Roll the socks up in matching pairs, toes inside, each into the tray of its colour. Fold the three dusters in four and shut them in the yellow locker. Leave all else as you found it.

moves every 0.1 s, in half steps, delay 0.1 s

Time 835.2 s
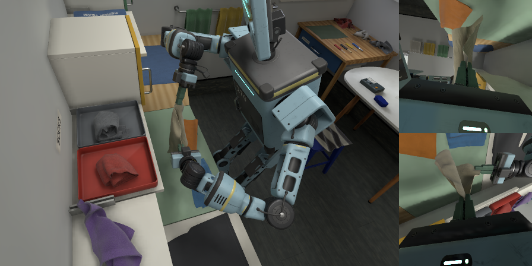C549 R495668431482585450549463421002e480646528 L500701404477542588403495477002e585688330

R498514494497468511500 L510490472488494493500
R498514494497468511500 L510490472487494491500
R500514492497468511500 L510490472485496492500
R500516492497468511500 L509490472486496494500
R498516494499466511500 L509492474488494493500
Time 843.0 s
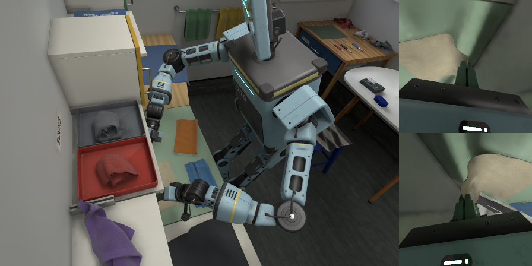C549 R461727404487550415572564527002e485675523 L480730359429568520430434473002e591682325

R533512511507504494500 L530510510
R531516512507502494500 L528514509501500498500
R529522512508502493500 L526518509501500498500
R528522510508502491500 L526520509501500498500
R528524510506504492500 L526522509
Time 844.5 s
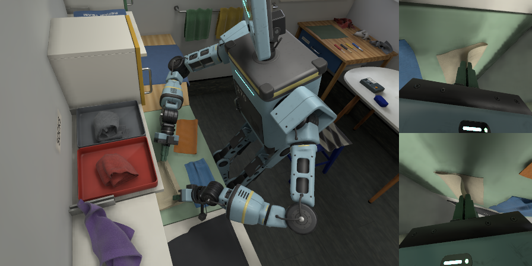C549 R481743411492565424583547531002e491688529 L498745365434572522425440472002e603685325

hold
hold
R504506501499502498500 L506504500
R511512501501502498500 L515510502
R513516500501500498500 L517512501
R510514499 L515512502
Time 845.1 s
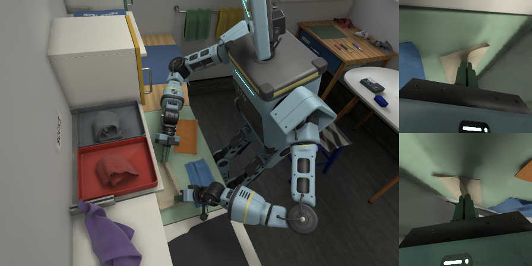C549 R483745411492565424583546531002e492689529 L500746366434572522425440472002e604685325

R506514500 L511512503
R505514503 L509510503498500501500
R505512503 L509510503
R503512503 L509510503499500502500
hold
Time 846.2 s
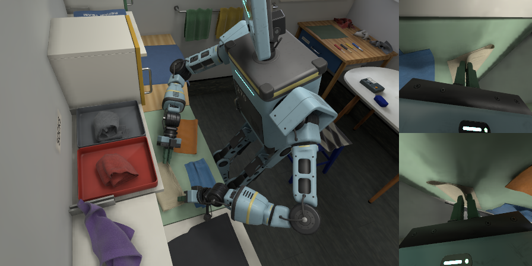C549 R484749412493565424583546531012e494692528 L503750367433571521426439472010e607686326

R501496502 L502496499
R501494502499500498513 L502494499500500500513
R501492502 L502492499
R501490502500500500505 L504490499500500500505
R500486508 L510486497
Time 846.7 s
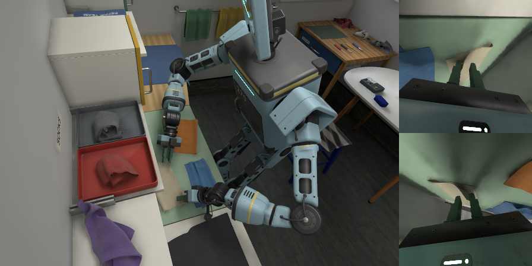C549 R485748412493565424584545531024e494691529 L504748366433571521426439472024e607685326

R501482516500500500505 L517482493500500500505
R502478522 L521478492
R504474526 L523476493502500499504
R502474522498506494500 L520476498507492494500
R503474516495516489504 L515478500509478487504
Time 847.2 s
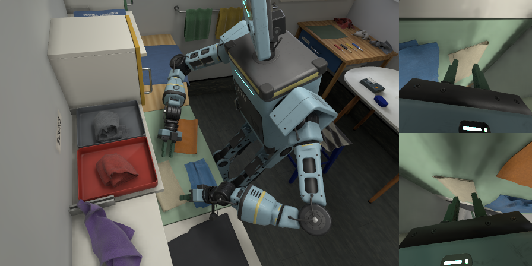C549 R485742418493565424584545530030e493689535 L509742365433571521426439471034e611680323

R503474512494520485500 L511480503511472482500
R501472510493522483500 L512480505513472480503
R499472511494522485500 L512478505513472480500
R503472512494522485504 L510478505513472481504
R503470510494520485500 L509480508513472481500
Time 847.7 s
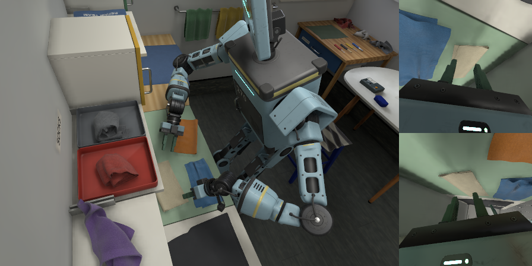C549 R485734421486562423594533510038e497692541 L512736366442580514428457446045e611680323

R500470508494520485500 L507480510513472481504
R500468508493522483500 L508480512513470480500
R500468508493522483504 L508478512511470480504
R500466508492522486500 L505478515511472482500e470504503
R502466506492522486500 L503480518513472481503
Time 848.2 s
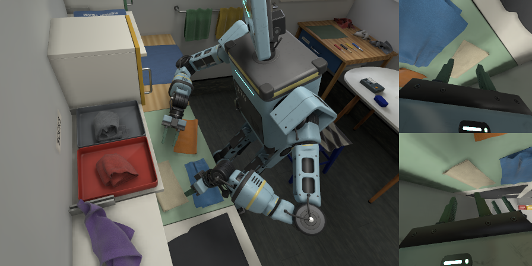C549 R485725424479559422598518488042e501695544 L514731369454588509441477423053e606682324

R501466504494520485500 L502478520513472481500
R501466502494520485503 L501478523513472480504
R499464502494522485500e501506496 L497478526513472480500
R499464502494520485500 L493478527511472482500
R498474501495514489500 L495486518507482488500
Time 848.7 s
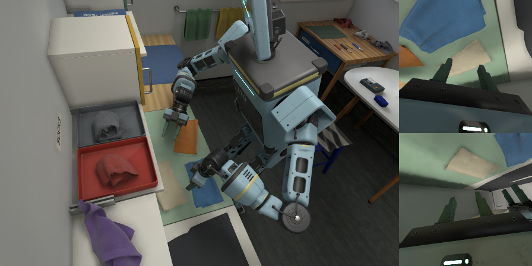C549 R485716425472558423595503467045e503698544 L514725375468594510462496408060e595685326

L498494507503494495500
hold
hold
hold
B499498499
B497493495
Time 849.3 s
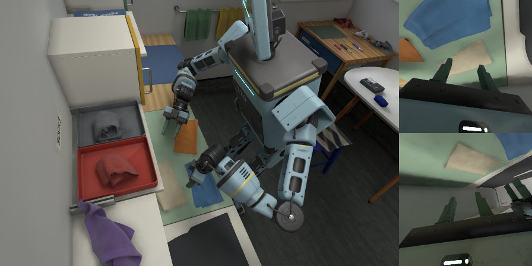C549 R485713425470557424593499463045e503698543 L514723377471595510467500406060e591686327

L501500502 B494487491
B490481488
B488477485
B486473482
B485469480
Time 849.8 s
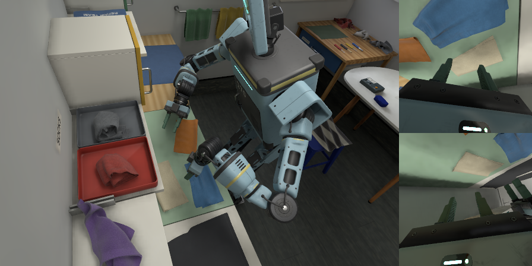C549 R485713438468557425592499460045e507698555 L512723389471595511463500407060e587686336

R501500502 B484467479
B483466477
B482465477
B482466477
B483467478
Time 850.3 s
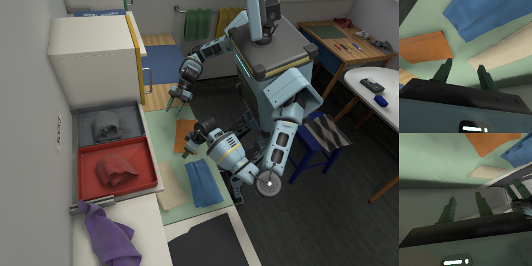C549 R486713467462557428588499453045e518698583 L508723416472595514456500410060e579686358

B485470480
B487473483
B489477485
B491482488
B493488492
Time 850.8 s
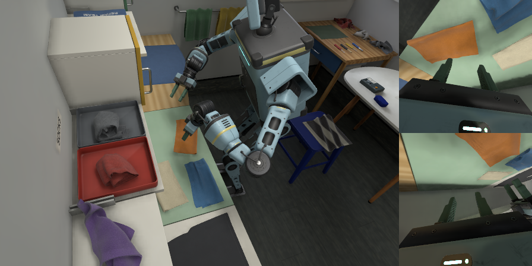C549 R489713493456557430584499446045e529698606 L507723441473595515449500414060e574686377

B496494496
hold
hold
hold
hold
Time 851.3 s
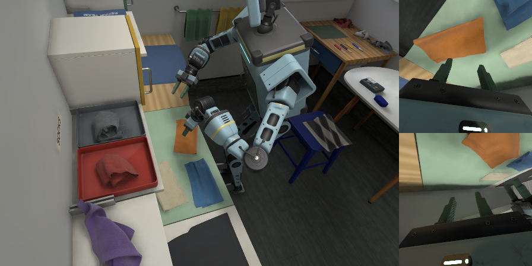C549 R490713499455557431584499445045e532698611 L508723446473595516448500415060e573686381

hold
R498468478495506504500
R493434454492512509500
R488424445490514509500
R487428448490516509500
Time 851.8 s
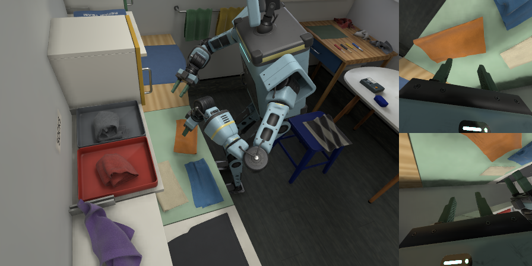C549 R489706494451554432581500441045e530700605 L508723446473595516448500415060e573686381

R488430451490516509500
R486430452490514509500
R484434453491514511500e475492430
R484436455491516511500e477488430
R483438457488516510500
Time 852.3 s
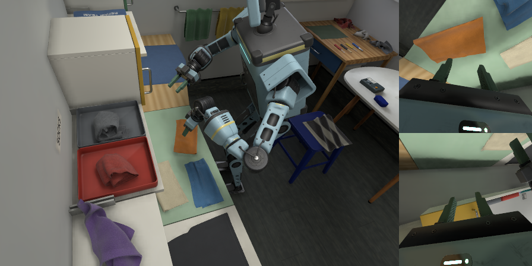C549 R485687480437542435572501431045e523701584 L508723446473595516448500415060e573686381

R483440457488514510500
R481444458490512509500
R479446458493512511500
R476446461495512510500
R476448461495512510500e485470448
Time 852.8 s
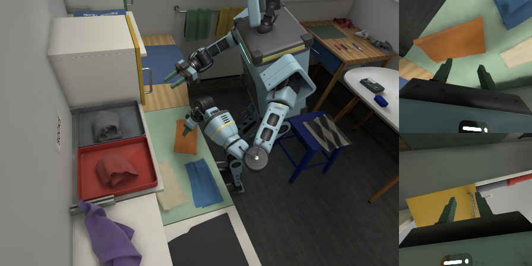C549 R480671468425531441562500422045e519697566 L508723446473595516448500415060e573686381

R477452463493510511500e488470451
R475454464493510511500e492474452
R473456464492512509500e495472454
R474460468494510508500e496474457
R484476482495506506500e499486475
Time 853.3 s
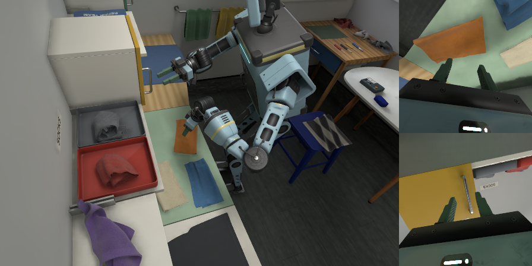C549 R473657458417520448553500415045e516689552 L508723446473595516448500415060e573686381

R494492495499502502500
hold
hold
R482506489500500500495
R463508480500500500490
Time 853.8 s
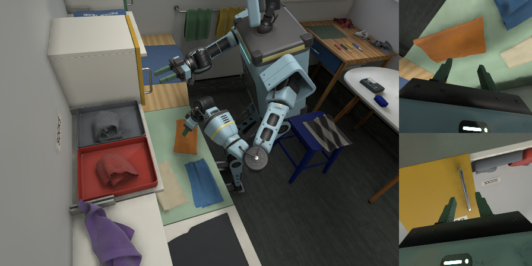C549 R472654456415517450551500414045e516687549 L508723446473595516448500415060e573686381

R460508478
R468506482500500500495
R476504488
R485502492
R494502495
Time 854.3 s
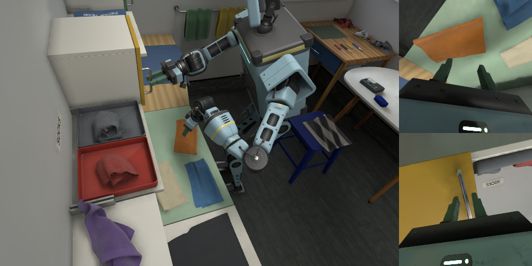C549 R463656451415517450551500414030e516685546 L508723446473595516448500415060e573686381

hold
R500502500500500500485
hold
hold
hold
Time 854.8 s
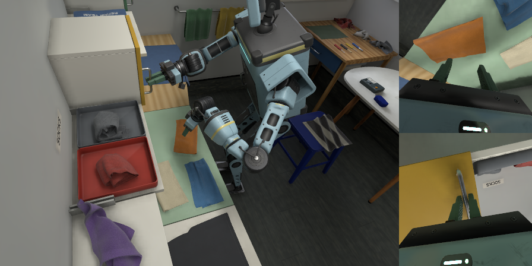C549 R462657450415517450551500414015e516685545 L508723446473595516448500415060e573686381

R500500500500500500485
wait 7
R501498504
R504498505499498498500
R507498508499496498500
R512498511500494500500
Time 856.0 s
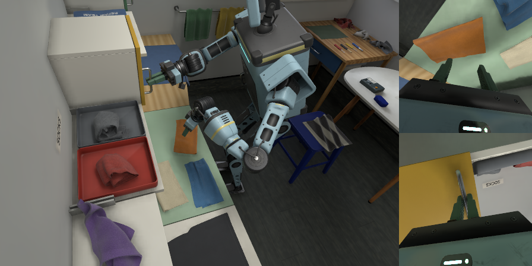C549 R462657450416517449551500414010e516685546 L508723445473595516448500415060e573686381

R517498514500492500500
R520498517500490500500
R520498519500488500500
R521498523500486500500
R527498529500482500500
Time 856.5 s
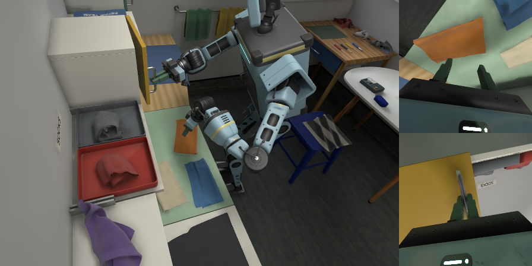C549 R467657452421518441560500420010e515687551 L508723445473595516448500415060e573686381

R534498536500478500500
R536498544500474500500
R536498550500472500500
R535498554500472500500
R530498558500472500500
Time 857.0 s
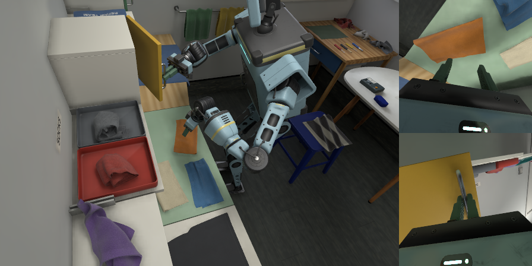C549 R477657460438518424577500437010e514690567 L508723445473595516448500415060e573686381

R526500561500472500500
R521500563500474500500
R517500566500474500500
R514500567500476500500
R508500569500476500500
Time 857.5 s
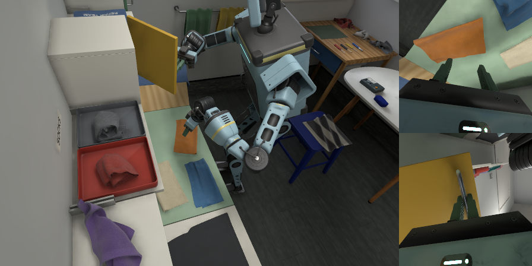C549 R488656474464518409593500463010e514686592 L508723445473595516448500415060e573686381

R503500568500476500500
R500500569500478500500
R495500568502480499500
R493500567502480499500
R491500567502480499500
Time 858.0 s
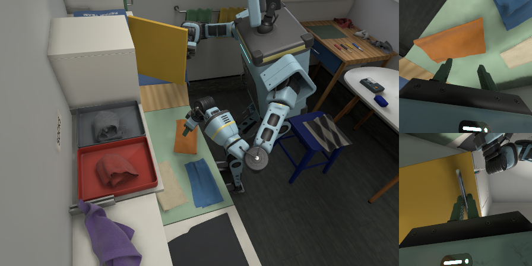C549 R493656491489518402599500489010e519675615 L508723446473595516448500415060e573686381

R488500564499480498500
R486500558499480498500
R484500553502480499500
R485500548502482499500
R485498542502484499500
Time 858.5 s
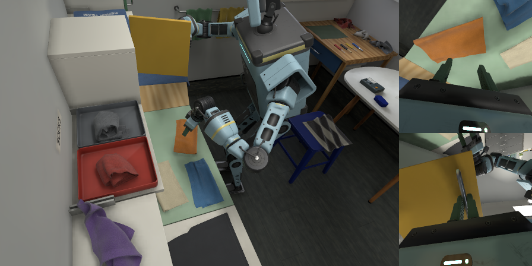C549 R493656508512518402599500513010e525678621 L508723446473595516448500415060e573686381

R486498531500488500500
R490498522499492498500
R491498513499496498500
R494498508500498500500
hold
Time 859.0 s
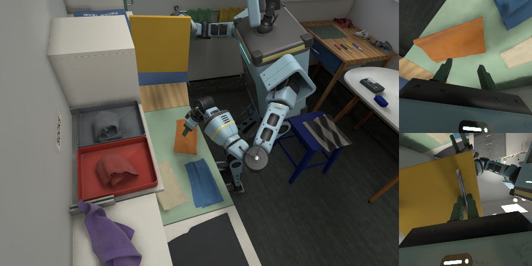C549 R492656516525518405597500525010e525679621 L508723446473595516448500415060e573686381

hold
R496498499
hold
L498508507499494496500
L496520520497482490500
L494528529496474487500
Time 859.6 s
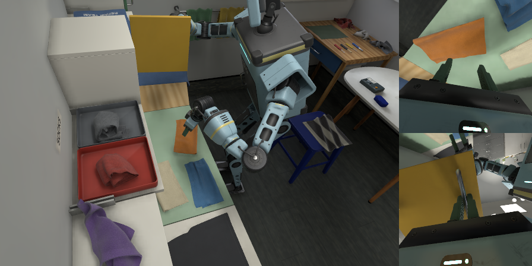C549 R492656516525518405597500526010e525679621 L508724447475596514451500413060e572687382

L495530531494472487500
L496532528494472487500
L497532526495472485500
L498530521495472485497
L497530520496472487497
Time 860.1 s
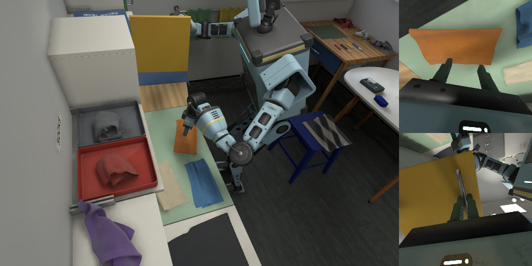C549 R492656516525518405597500526010e525679621 L507733455486599505476501403059e563695393

L497532518497476488500
L497532518497486490500
L496530516498492494500
L498530513501494496500
L498530513500494494500
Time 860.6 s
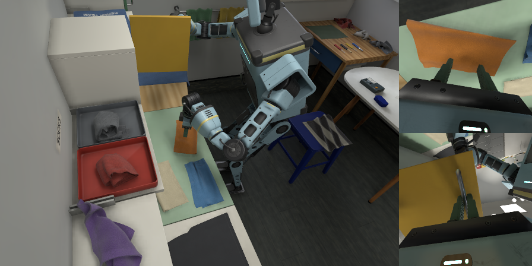C549 R492656516525518405597500526010e525679621 L506741459494600500492500400057e559700402

L497532511500494494500
L499532511500494494500
L500530508498494494500
L500522506499496496500
L499510502
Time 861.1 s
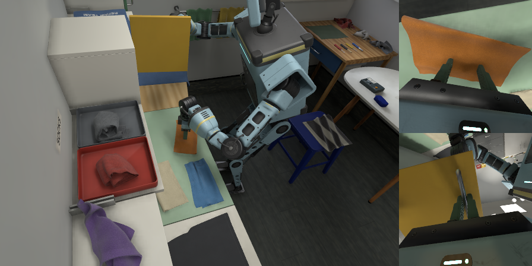C549 R492656516525518405597500526010e525679621 L506749462500600500498500400057e558703407

hold
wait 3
L498500499
hold
hold
hold
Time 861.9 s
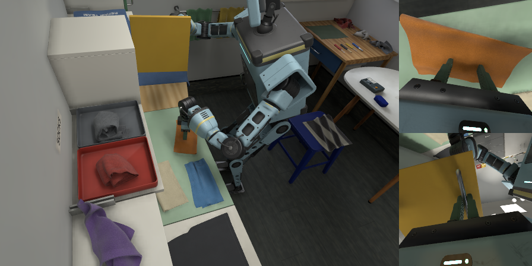C549 R492656516525518405597500526010e525679621 L505750462500600500498500400057e558703407

L499502498
L499504498
L500504500
L500504500
hold
L500504500
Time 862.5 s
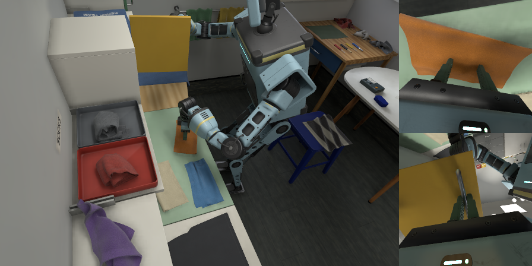C549 R492656516525518405597500526010e525679621 L505751462500600500498500400057e558703407

hold
L500504500
L498504501500500500494
hold
L500502500
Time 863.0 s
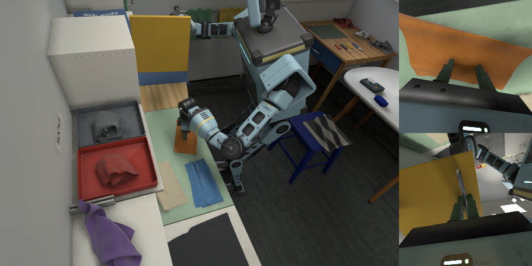C549 R492656516525518405597500526010e525679621 L505752462500600500498500400051e559704407

L500504500
L500504500500500500493
hold
hold
L500504500
L500504500500500500490
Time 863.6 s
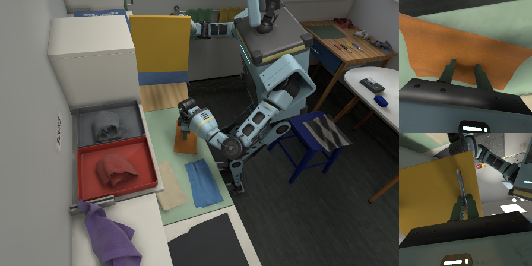C549 R492656516525518405597500526010e525679621 L505753462500600500498500400044e559704408

L500504500500500500490
L499504498500500500503
hold
L500504500500500500490
L500506500500500500490
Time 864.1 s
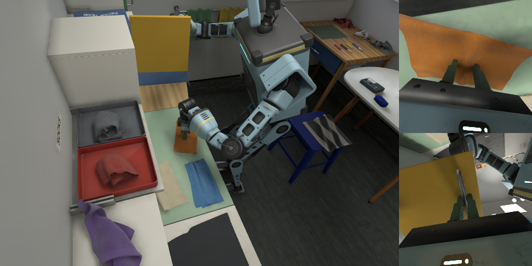C549 R492656516525518405597500526010e525679621 L505753462500600500498500400037e559704408

hold
L499506498500500500503
L499504498500500500493
L501506498499500498490
hold
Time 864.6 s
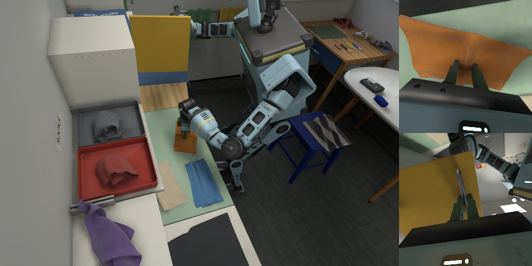C549 R492656516525518405597500526010e525679621 L505753462499600500498500400024e559704408

L500504500500500500503
L500504500500500500493
L500506500500500500490
hold
L502506499500500500503
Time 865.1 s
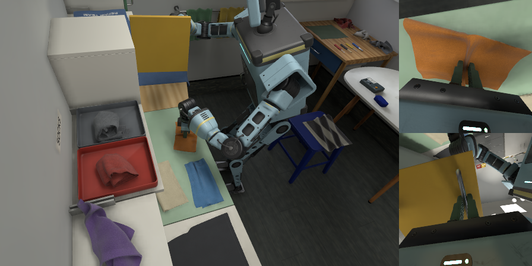C549 R492656516525518405597500526010e525679621 L505753462500600500498500400013e559704408

L501504498500498500496
hold
L500506500
L500506500
L500506500499500498495
